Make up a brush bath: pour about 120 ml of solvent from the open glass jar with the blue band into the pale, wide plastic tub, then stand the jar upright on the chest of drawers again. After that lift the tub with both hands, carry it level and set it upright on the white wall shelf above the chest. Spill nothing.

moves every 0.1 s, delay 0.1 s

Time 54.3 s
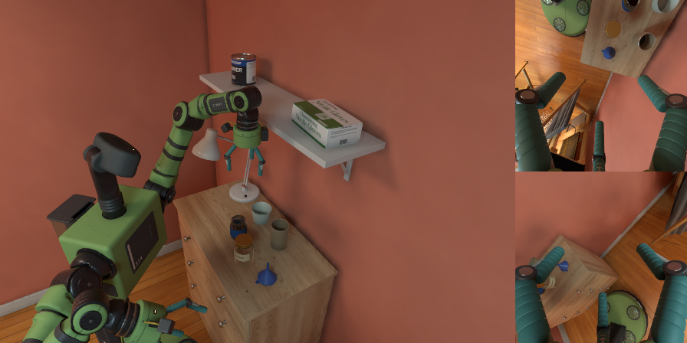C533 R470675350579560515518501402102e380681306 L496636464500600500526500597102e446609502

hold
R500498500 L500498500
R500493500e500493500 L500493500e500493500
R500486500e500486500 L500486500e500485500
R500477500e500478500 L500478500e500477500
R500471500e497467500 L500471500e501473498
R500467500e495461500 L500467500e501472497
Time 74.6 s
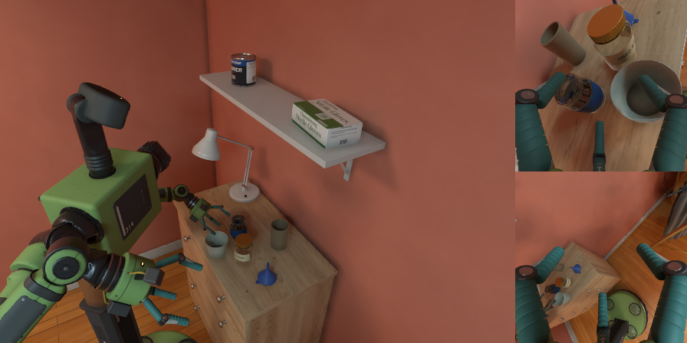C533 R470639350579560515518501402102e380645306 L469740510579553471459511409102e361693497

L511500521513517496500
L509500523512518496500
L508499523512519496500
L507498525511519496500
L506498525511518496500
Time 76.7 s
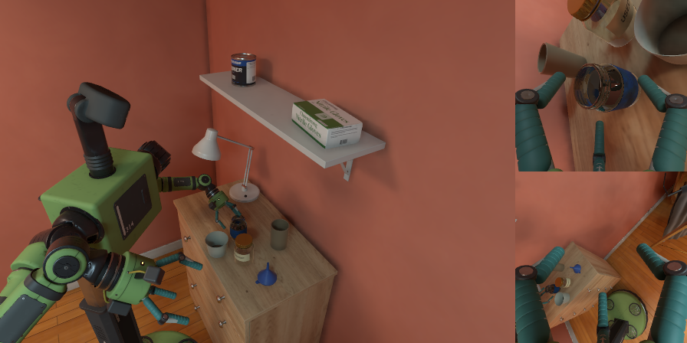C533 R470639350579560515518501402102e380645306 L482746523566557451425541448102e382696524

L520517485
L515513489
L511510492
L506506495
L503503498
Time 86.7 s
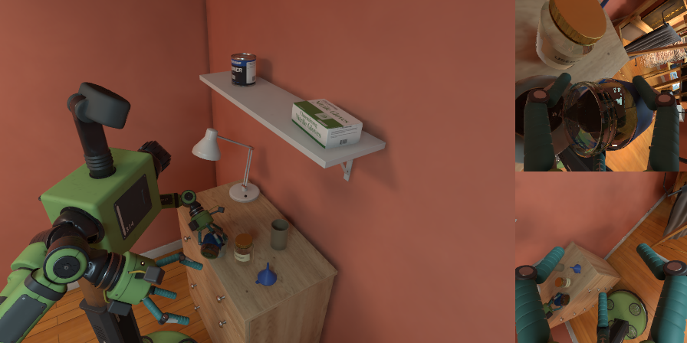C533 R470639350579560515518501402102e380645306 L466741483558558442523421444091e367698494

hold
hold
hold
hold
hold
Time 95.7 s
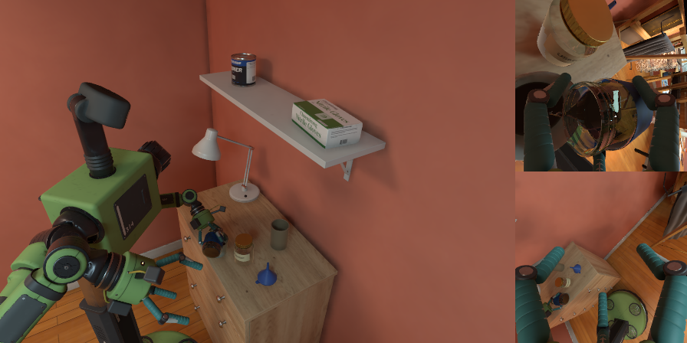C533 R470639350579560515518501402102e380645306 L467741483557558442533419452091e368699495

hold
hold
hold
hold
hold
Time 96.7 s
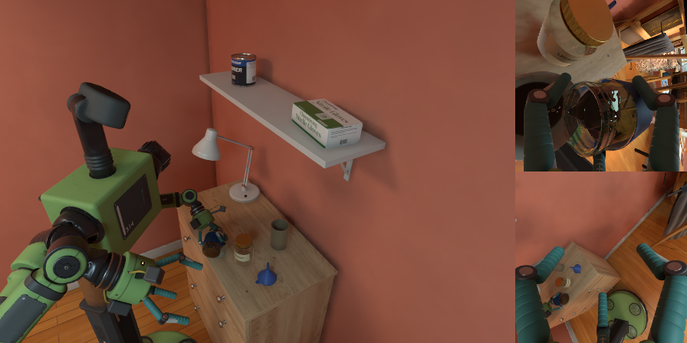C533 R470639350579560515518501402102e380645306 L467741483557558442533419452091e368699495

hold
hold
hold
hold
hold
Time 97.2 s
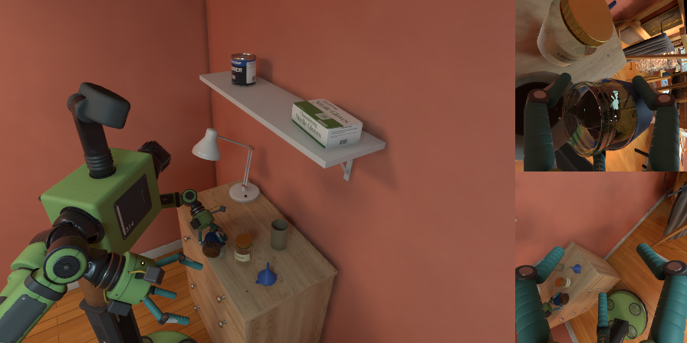C533 R470639350579560515518501402102e380645306 L467741483557558442533419452091e368699495

hold
hold
hold
hold
hold
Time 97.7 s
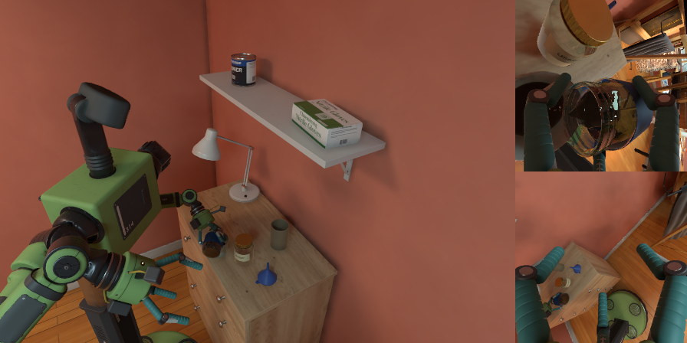C533 R470639350579560515518501402102e380645306 L467741483557558442533419452091e368699495

hold
hold
hold
hold
hold
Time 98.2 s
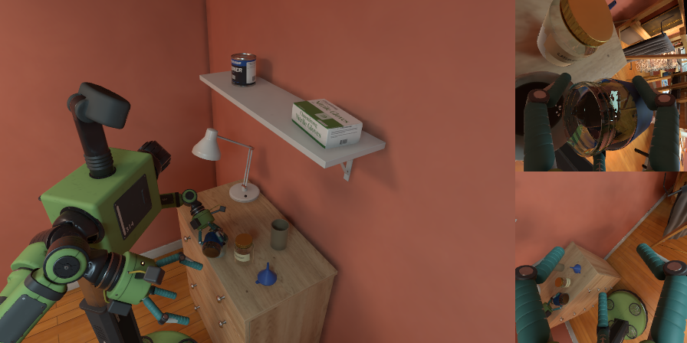C533 R470639350579560515518501402102e380645306 L467741483557558442533419452091e368699495

hold
hold
hold
hold
hold
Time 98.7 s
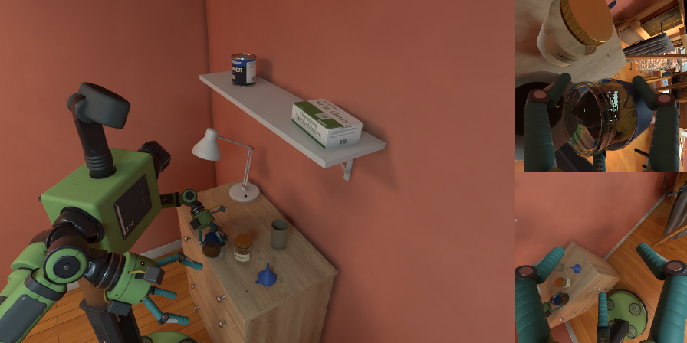C533 R470639350579560515518501402102e380645306 L467741483557558442533419452091e368699495

hold
hold
hold
hold
hold
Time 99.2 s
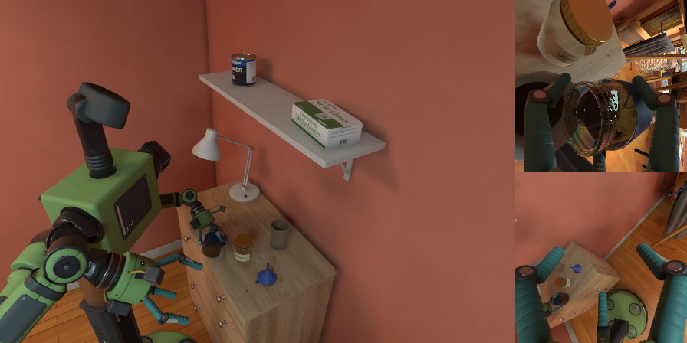C533 R470639350579560515518501402102e380645306 L467741483557558442533419452091e368699495

hold
hold
hold
hold
hold
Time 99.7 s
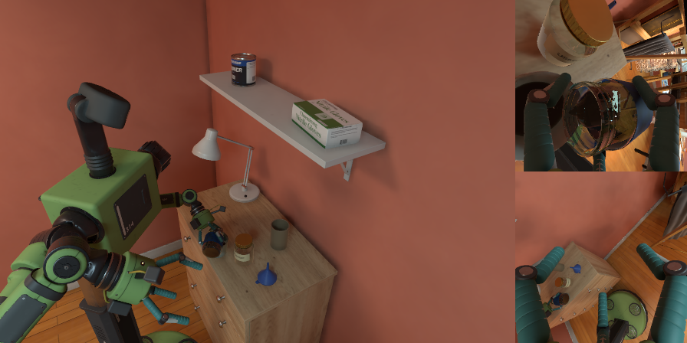C533 R470639350579560515518501402102e380645306 L467741483557558442533419452091e368699495

hold
hold
hold
hold
hold
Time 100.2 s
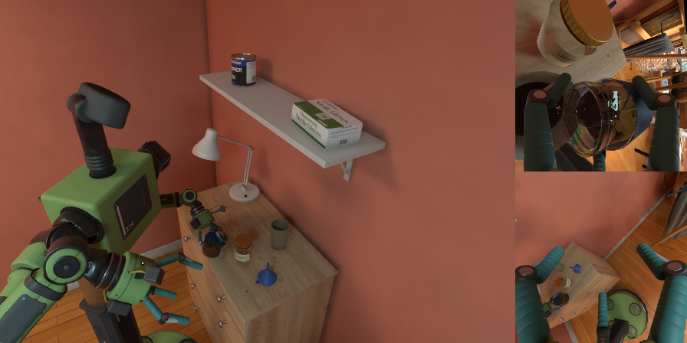C533 R470639350579560515518501402102e380645306 L467741483557558442533419452091e368699495

hold
hold
hold
hold
hold
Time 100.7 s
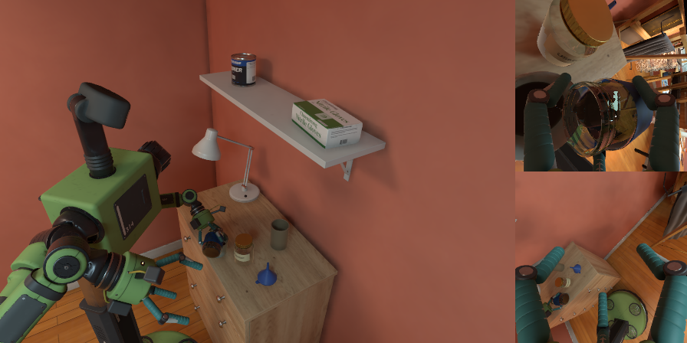C533 R470639350579560515518501402102e380645306 L467741483557558442533419452091e368699495

hold
hold
hold
hold
hold
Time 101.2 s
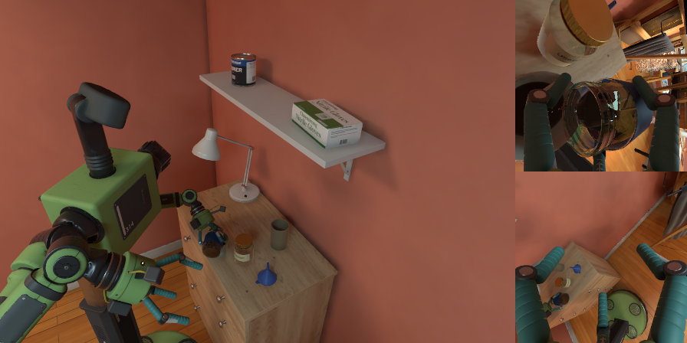C533 R470639350579560515518501402102e380645306 L467741483557558442533419452091e368699495

hold
hold
hold
hold
hold
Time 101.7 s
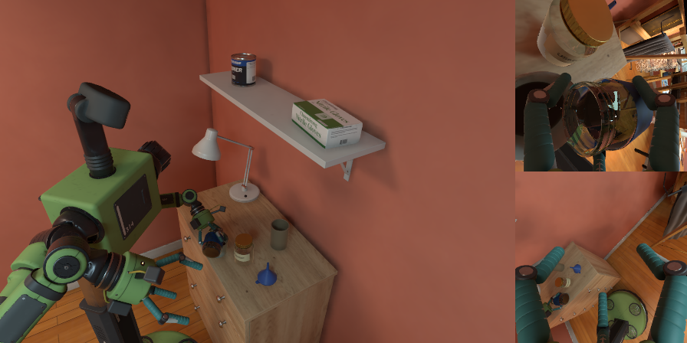C533 R470639350579560515518501402102e380645306 L467741483557558442533419452091e368699495

hold
hold
hold
hold
hold
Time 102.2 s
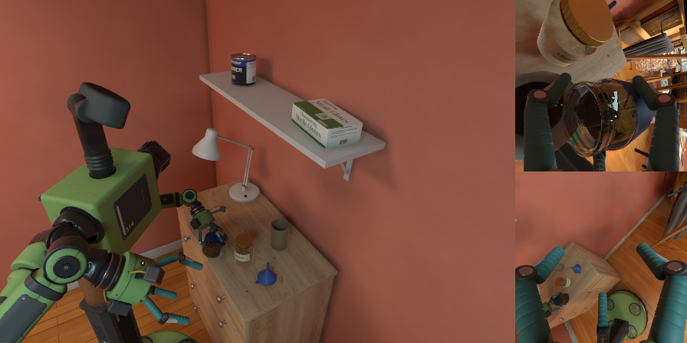C533 R470639350579560515518501402102e380645306 L467741483557558442533419452091e368699495

L498501499504504495500
L497502498509508491500
L495503497512512488500
L495502498513513487500
L494501498513513487500
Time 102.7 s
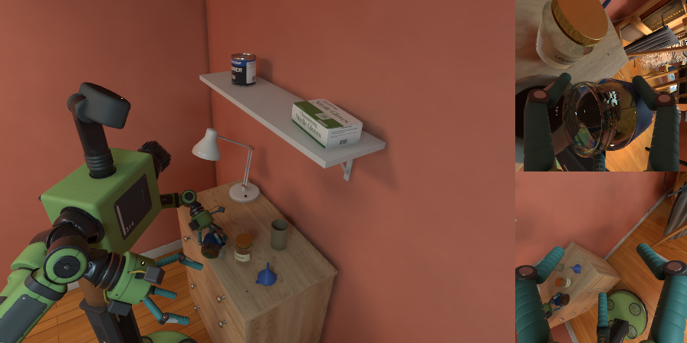C533 R470639350579560515518501402102e380645306 L466741483558558442523421444091e367698495

L495499498513513486500
L495497498513513486500
L495494498513514486500
L495491499513514487500
L495489499513514487500
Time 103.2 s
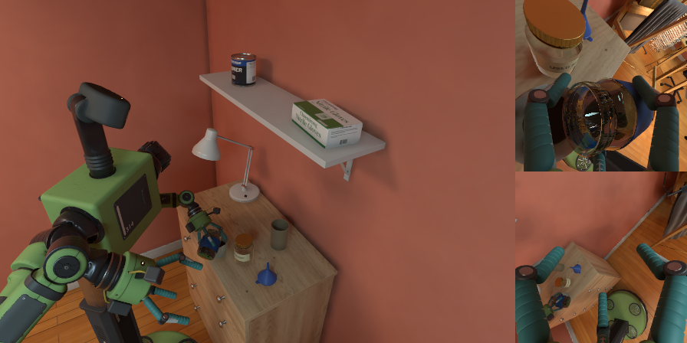C533 R470639350579560515518501402102e380645306 L464741482558558442496431428091e364696496

L495488500513513487500
L495488500513513486500
L495490500513513486500
L497491501513513486500
L500487505514513486500
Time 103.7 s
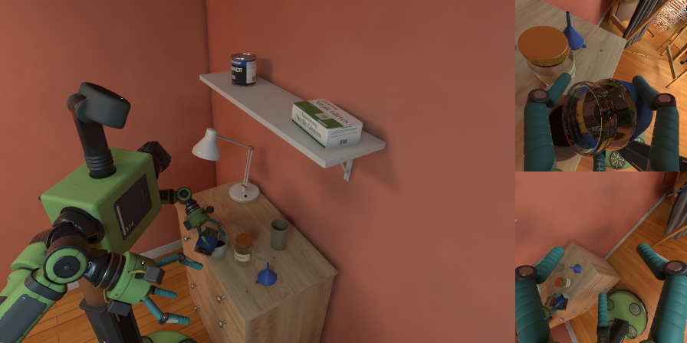C533 R470639350579560515518501402102e380645306 L462736482558558442469449419091e362692499

L505481510514512486500e500496511
L512477517515510486500
L519477524516508486500
L526480531517506485500
L531483536517505485500
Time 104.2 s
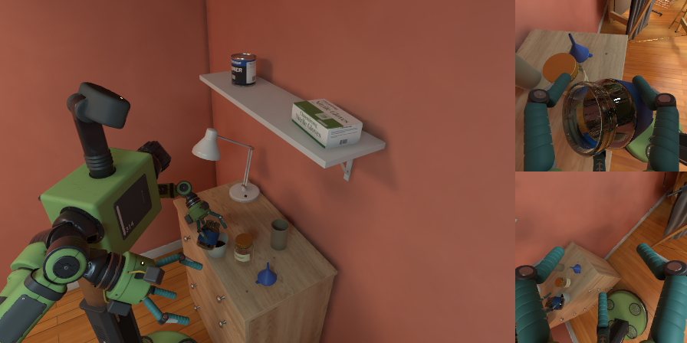C533 R470639350579560515518501402102e380645306 L465729486560558445449475418091e362691504

L534488540518504486500
L536492543518503487500
L538498546519502487500
L539504547519501488500
L539512548519500489500
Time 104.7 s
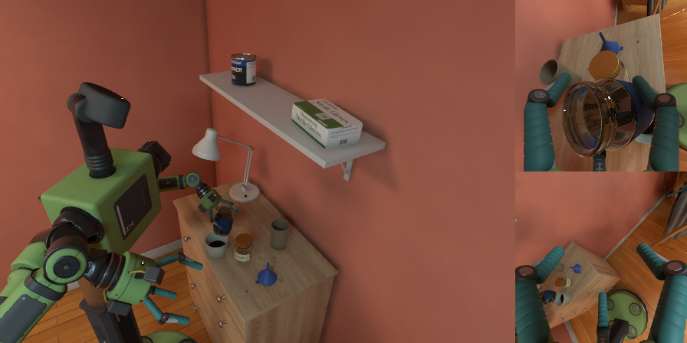C533 R470639350579560515518501402102e380645306 L480725504569558457441510420091e373695516

L537519546519500491500
L532526542517499493500
L526531535514499494500
L519535527510499496500
L513537520507499497500
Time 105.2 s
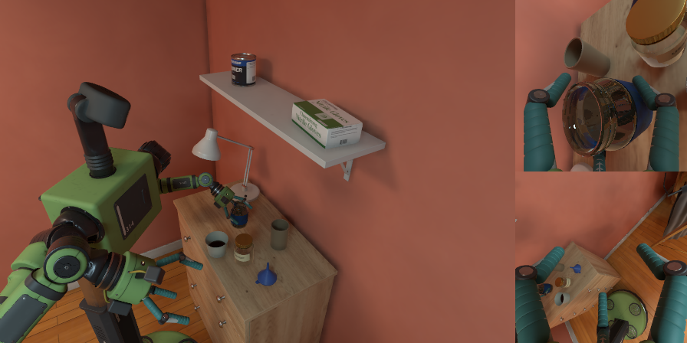C533 R470639350579560515518501402102e380645306 L493733520576558469444534425091e382698520

L507536512505499499500
L503533507
L501529503
L500524502
L499519500
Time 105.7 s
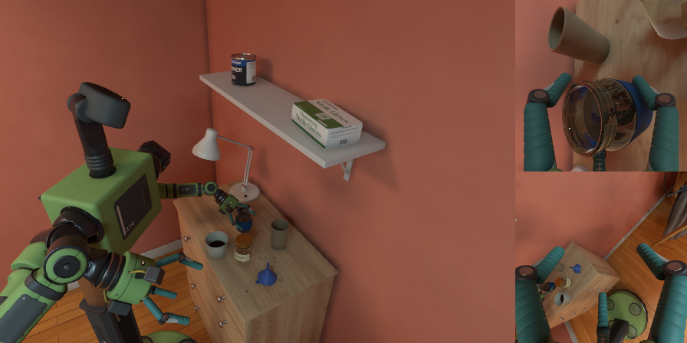C533 R470639350579560515518501402102e380645306 L497747526578557474445541427091e387702519

L499514500
hold
hold
L499501500
hold
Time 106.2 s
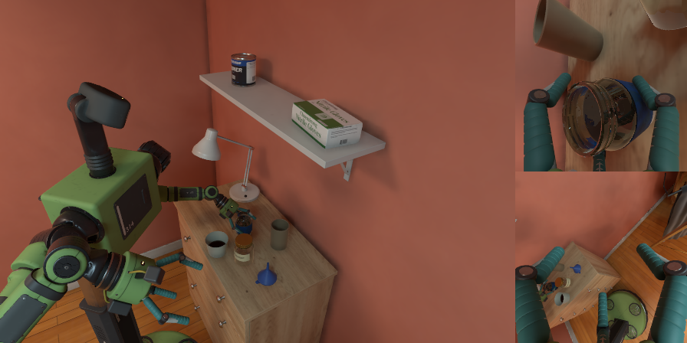C533 R470639350579560515518501402102e380645306 L497752526578558474446541427091e388703518

hold
R500500500500500500460 L500501500501500500511
R500500500500500500460
R500500500500500500460
R500500500500500500460 L500500500500500500500
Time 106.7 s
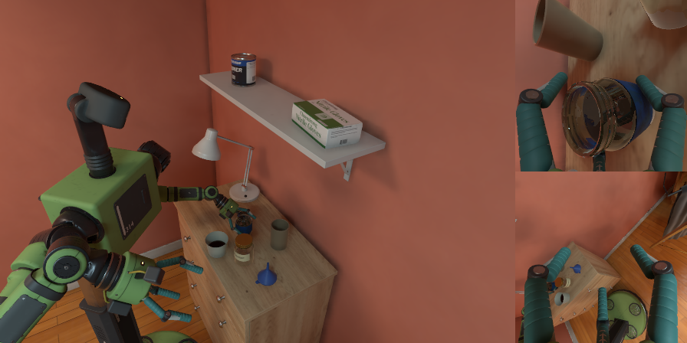C533 R470639350579560515518501402078e380645306 L497752526578558475446541427102e388703518

R500500500500500500474
hold
hold
hold
R501500499
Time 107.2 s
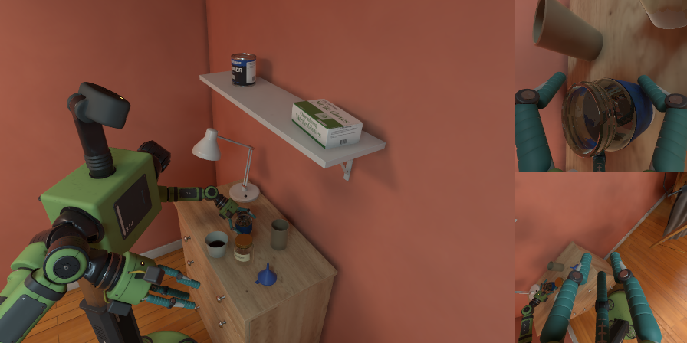C533 R470639350579560515518501402032e380645306 L497752526578558475446541427102e388703518

R504503496501502500500 L498498500
R509506492502505500500 L497496501e497500498
R516511487504509499500 L494492502
R524516482506512499500 L492488503
R533527479508515498500e510516500 L487480504
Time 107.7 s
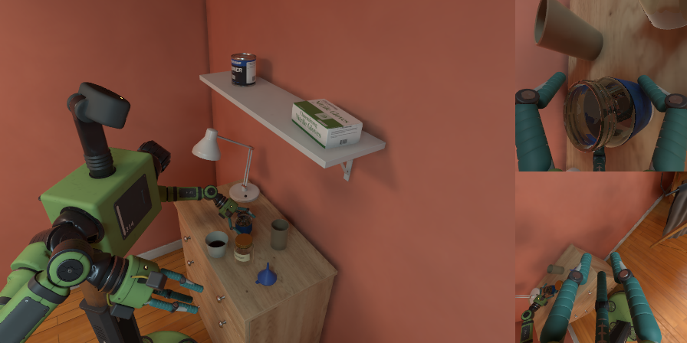C533 R472640348579560512513503401032e380646306 L496751527578558475446541427102e387703518

R539537479509516498500e521529502 L483474505
R541549487508513497500e523540504 L479469507
R539556497505507497500 L478467507
R531561512502499497500 L481473505498498500500
R522563524500493496500 L484482502495496500500
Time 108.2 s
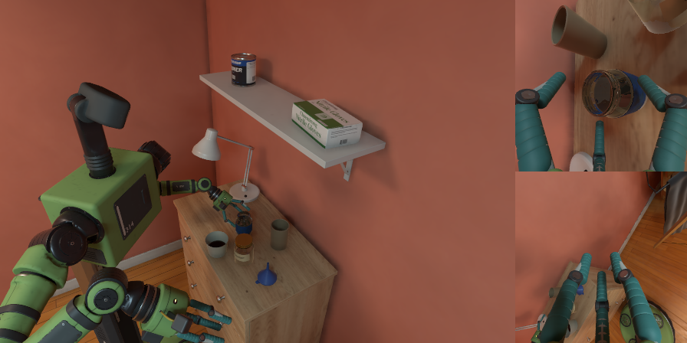C533 R487656341582557504495513401032e387656307 L489741529578558475446541427102e380698519

R513562535498487496500 L487492498490493501500
R507560543497483496500 L487498495487490501500
R501556548496480497500 L488502493484487502500
R498552550496479497500 L488503492482485502500
R494548551496478497500 L489504492481484502500
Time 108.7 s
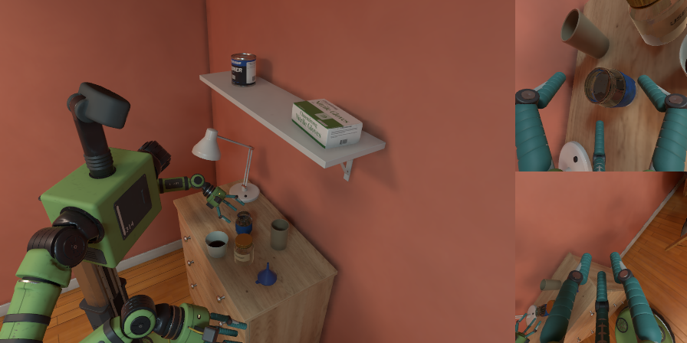C533 R493680354583553517513511401032e387671312 L483737528579556476453530417102e373696516

R493545551497478496500 L490504492481484502500
R491542551497479496500 L491504493481485502500
R490541552498479496500 L492504493481485502500
R489539553498479497500 L493504494480485502500
R487539554499479497500e508516511 L494504494480485502500
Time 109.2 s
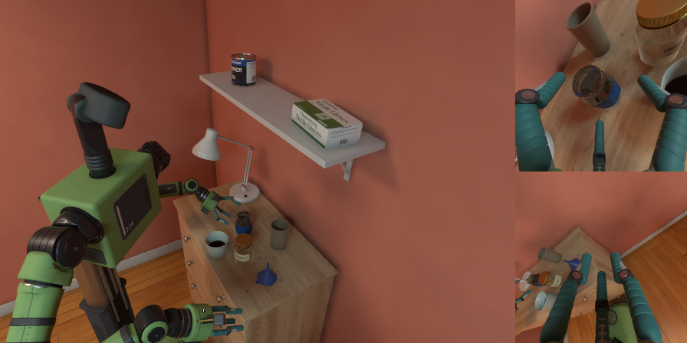C533 R491699375577550539542505410032e387681318 L479739525583552479473505404102e369697507

R486538554500479497500 L494503494480485503500
R485537555501480497500 L495503495480485503500e498504480
R485536556501480497500 L495503496480485503500
R484535558502480498500 L496503496480486503500
R484535560503480499500 L496503497480486503500
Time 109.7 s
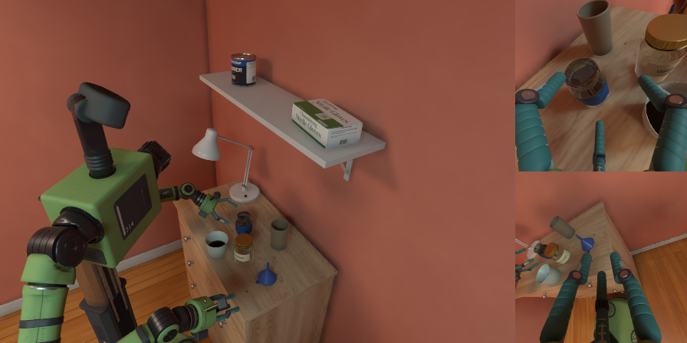C533 R485715398565547560567502426032e391688323 L476740523585550483495476403102e368698499

R483535561504480499500 L497503498480486504500
R482535562505481500500 L497502499480486504500
R482534563506482502500 L497502499479487504500
R481533563507483504500 L496502499479488505500
R482531564508484506500 L495502500479488505500
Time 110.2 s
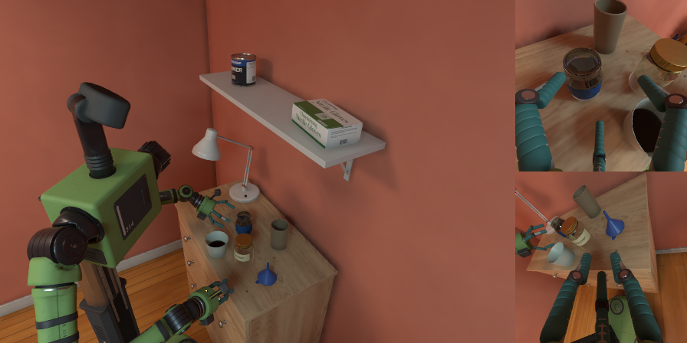C533 R479729423546542578584505447032e401696331 L475741522586549486515450415102e368699494

R482531564509486508500 L493502501479489506500
R483529565510488511500 L491502502479490506500
R483528563511490514500 L488503502479491507500
R485525561512493517500 L485504501479492507500
R488521555512496520500 L481506500479494508500
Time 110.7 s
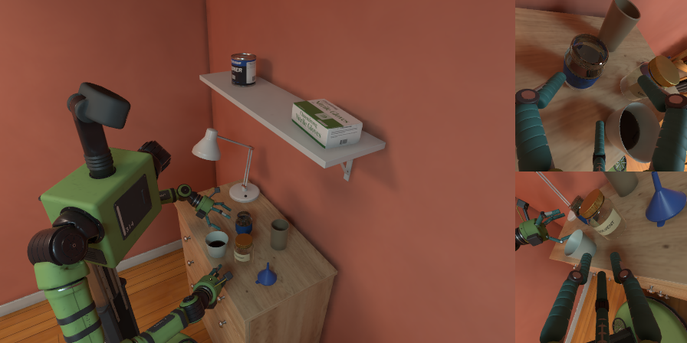C533 R472742449525535590591522466032e410705348 L472742522584552483531429437102e367698493

R491518549511499521500 L478508499480495508500
R494515542510501522500 L476511497481497507500
R496513536509503522500 L475514495482498507500
R498511529508504520500 L476516494484499506500
R501509523507504518500 L480518493486499505500
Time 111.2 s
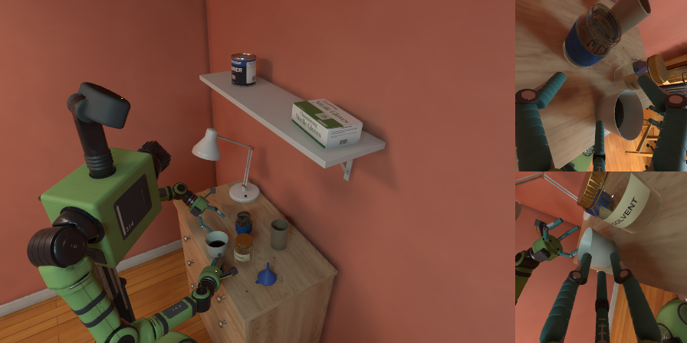C533 R468749469514526596581552474032e413711368 L463745522580555474543418462102e364696495

R501509518505504513500 L487519492489499504500e503503498
R502509514503503509500 L493519492492500503500
R501507509502502505500 L498514495
hold
hold
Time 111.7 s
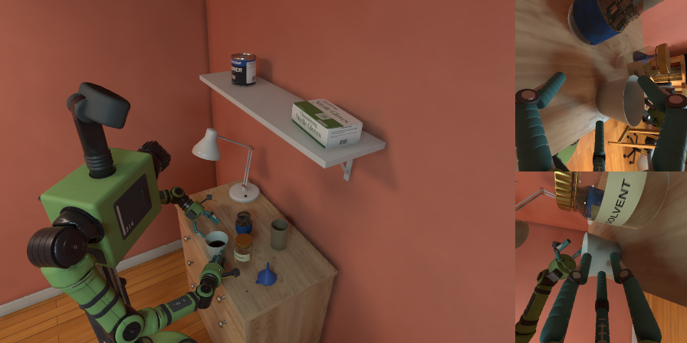C533 R468753477514521597569568475032e413712378 L458753519577554466548416475102e365696495

R500500500
hold
hold
R499504500500501500500 L501502500501500500460
R498507502501501501500 L502504500502501500460
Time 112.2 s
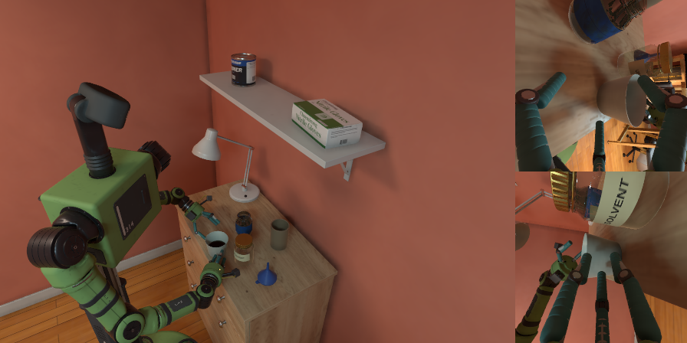C533 R468753477515521597568569475032e413712379 L458753519577554466548416475102e365697495

R496512506502502501500 L503507498502502499460
R495513510503502501500 L504508495503503499460
R495511514503502501500 L504507490502502499472
R495508515 L504504488
L502502490
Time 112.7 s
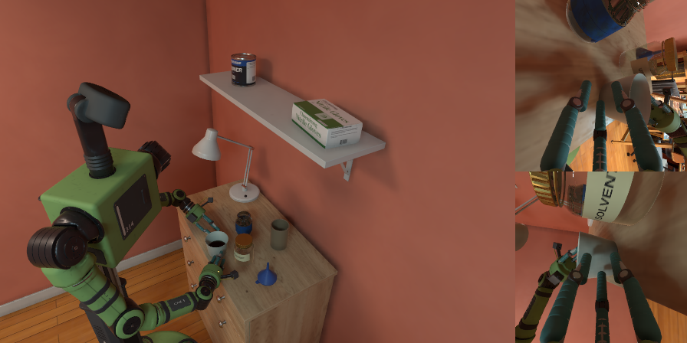C533 R467758480517518597567570476032e411713386 L459756517576555466547417471032e366698494

hold
hold
R500500501 L500500499
hold
hold
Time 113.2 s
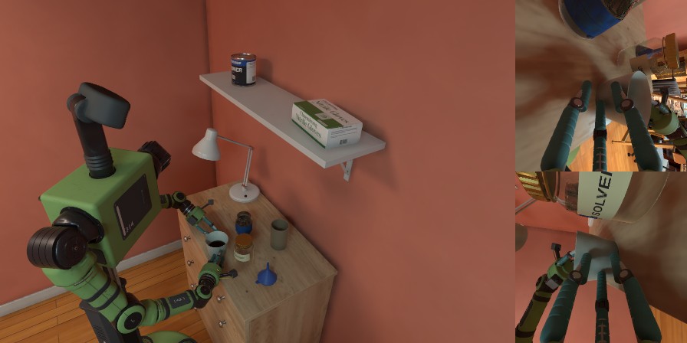C533 R466758482517518597566571476032e411713387 L459756515576555466547417471032e366698493

hold
R500500501
R499500503 L500500497
R499499506 L501501495
R498499508 L502501492
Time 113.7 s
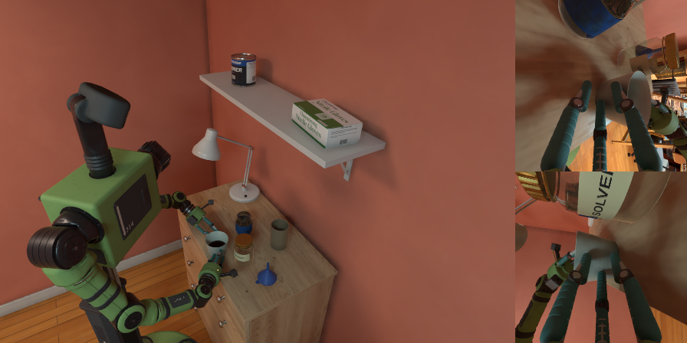C533 R466758483517518597566571476032e411713388 L459756515576555466547417471032e366698493

R497499510 L503501490500501500500
R497499511 L503501488
R496499511
R496499511 L503502488
R496499512
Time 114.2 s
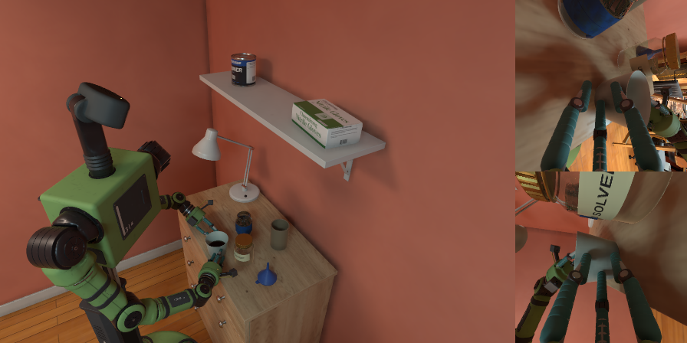C533 R466758483518518597566571475032e411713388 L460756514577555468547417470032e366698492

hold
L503501488
R496496512 L503499488
R496493512 L504496488
R496489512 L503492488
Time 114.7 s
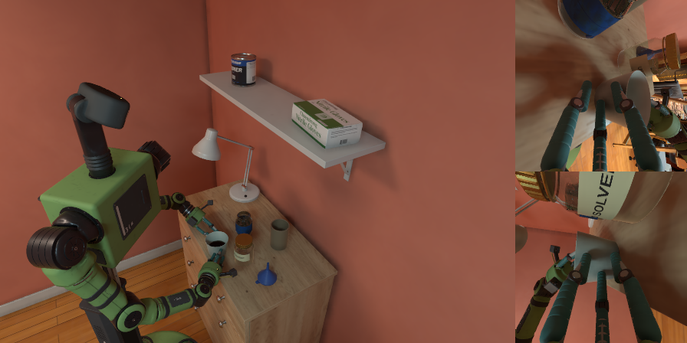C533 R466758483518517597566571475032e411713388 L460756514577555469547417470032e366697491

R496486512 L503489487
R496485512 L503488487
R496486512 L503490487
L503493487
hold
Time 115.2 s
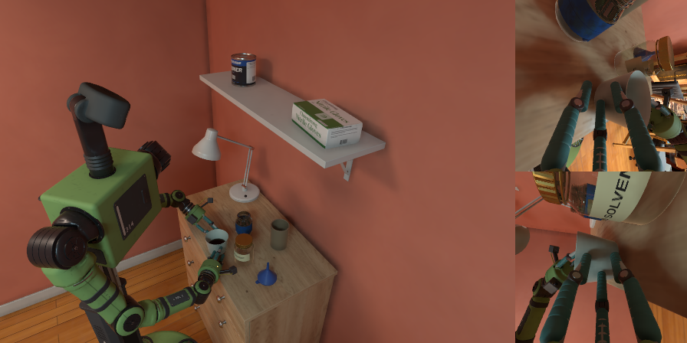C533 R466755483518518597566571474032e411713385 L460753514577556469548417470032e364696492

hold
hold
R496492511 L503495486
R496488511 L504491485
R498482510 L505485484
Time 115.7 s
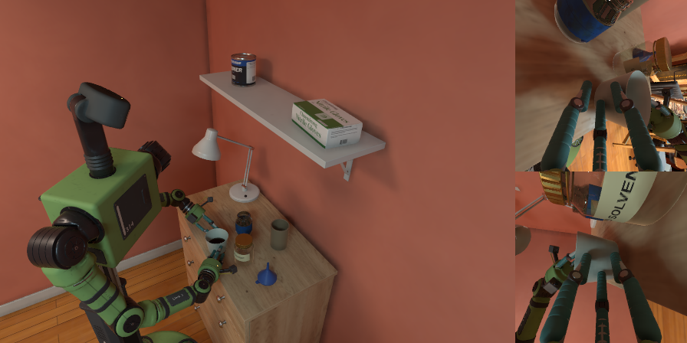C533 R466754484518518597566571474032e411713384 L460752514577556469548417470032e364696492

R499477509 L506480484
R501471509 L508474483
R502466509 L510470483
R505460509501499500500 L513464484
R508455510 L516459485
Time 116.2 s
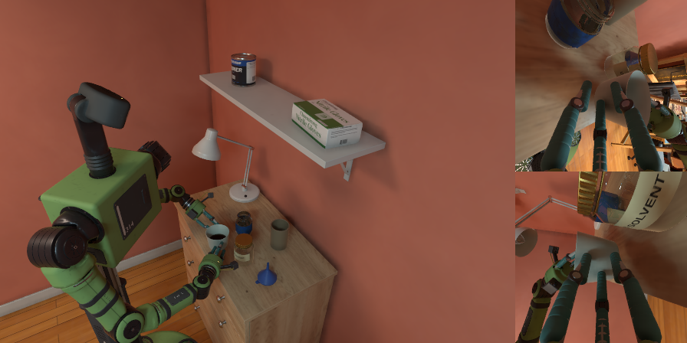C533 R468746482518518597566571474032e413712378 L461743513577556469548417470032e361693492

R511452511 L519456487
R514451513 L522455488
R516451514501499500500 L524454490498505500500e511505524
R518451516 L527453491e516507529
R521450518501500500500 L529452493e521509535
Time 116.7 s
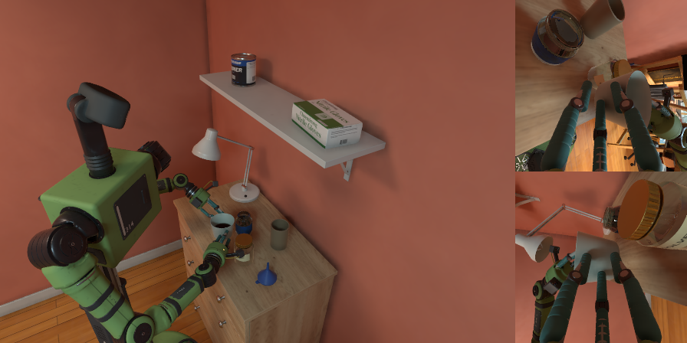C533 R474728482518518597566571474032e424706370 L468726512577556469548417470032e362692498

R524448520 L531451495
R526447522 L533449498
R528446524 L535448499
R530447526500498500500 L536448501
R530447527 L535448503498503499500
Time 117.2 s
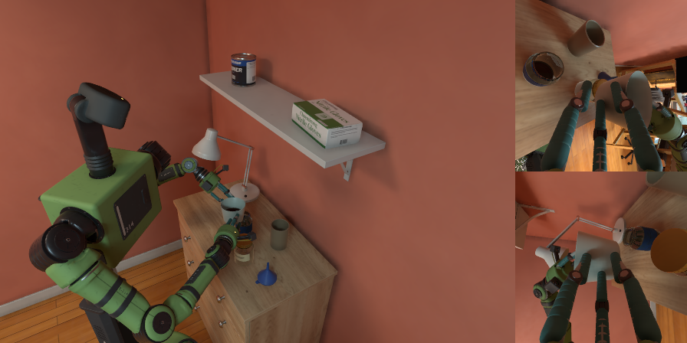C533 R485709485519517597566571474032e440695369 L480707515577556468548418470032e372695515

R530448528500498500500 L534448504
R528447530500497500500 L532448505498502499500
R525447531500496500500 L528447506498501500500
R522445531500496500500 L524445506499500499500
R515443531500495500500 L516443506499499499500
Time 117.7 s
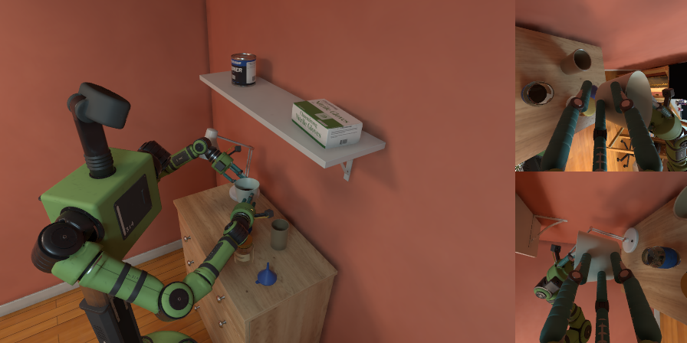C533 R499688492517517597566571476032e452682378 L493687522577556469548417471032e389692534

R507441530500494500500 L508441504499498499500
R494440526500493500500 L495441500499498499500
R483441521500493500500 L484441495499498499500
R473443515500494500500 L475443489499499499500
R466445509500495500500 L471446484e513476517
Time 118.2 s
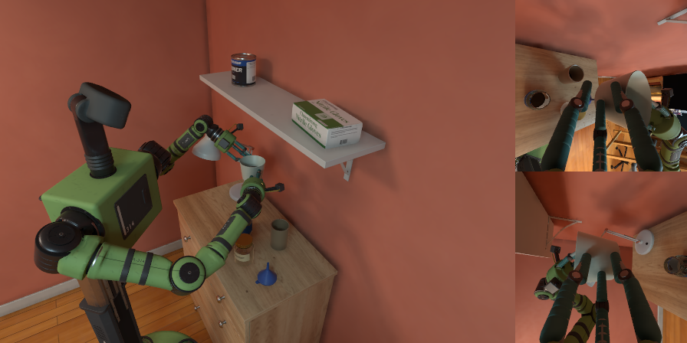C533 R504665499510518598568571480032e459669386 L495664528580555475550417475032e401683546

R463449505 L470451480
R463452502 L472455478
R466455501500499500500e507467488 L476458477
R469457500500500500500 L481460477499506500500
R472459500500501500500 L485461478500508500500
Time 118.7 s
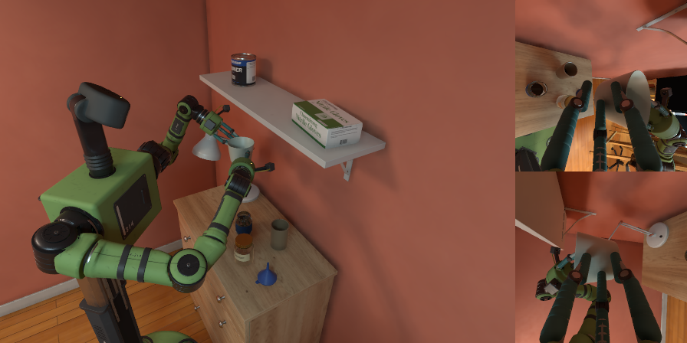C533 R493645496508517598568571482033e463655378 L483643525581555478550417478032e406674552

R475460500500502500500 L489462478500509500500
R478460500500503500500 L492461478500510500500
R481459500500504500500 L496460478500510500500
R485457500500505500500 L501457478500512500500
R489454500499507500500 L506454478500513500500
